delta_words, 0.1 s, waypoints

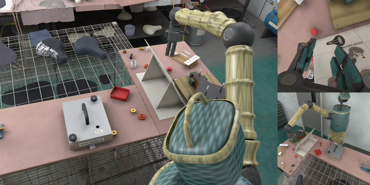R 254 848 1260, 0 100 0, -25 0 -97, 46. Base. Camera 1906, 5 69 72, 100 -7 0

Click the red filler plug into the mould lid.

R right 20 down 80 away 40 cw 1 B500500500
